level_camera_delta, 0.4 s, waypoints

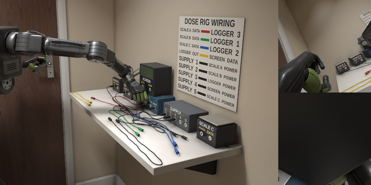R 26 480 1574, 24 97 -10, 47 -21 -86, 0, tips 17 36 106, 18 56 108, 7 45 63, -10 43 56, -22 42 51. L -553 335 1830, 79 59 17, -53 80 -28, 9, tips 18 -30 106, 17 -65 108, 6 -43 74, -10 -40 66, -22 -39 60. Base. Camera 504, 0 25 97, 100 -1 0

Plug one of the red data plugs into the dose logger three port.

R493494498500500500512t500492501i499510499m500499505r500499503l500499504 L499500500500500500499t500500500i500500499m500500500r500500500l500500500 B500500500
